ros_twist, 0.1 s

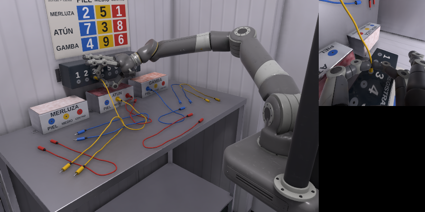R 767 293 162, 25 89 -39, -8 42 91, 0, tips 0 -14 158, 30 106 171, 0 8 159, -30 108 170. Base. Camera -266 682 475, 76 -52 -39, -58 -82 -2

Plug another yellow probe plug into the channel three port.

twist: {linear: {x: 0.023, y: 0.000, z: 0.004}, angular: {x: 0.00, y: 0.00, z: 0.00}}
gripper: {position: 0.000}
thumb: {thumb_x: 0.000, thumb_y: 0.021, thumb_z: -0.010}
index: {index_x: 0.000, index_y: -0.019, index_z: 0.004}
middle: {middle_x: 0.000, middle_y: -0.034, middle_z: -0.022}
ring: {ring_x: 0.000, ring_y: 0.000, ring_z: 0.000}
cmd_vel: {linear: {x: 0.000, y: 0.000}, angular: {z: 0.00}}
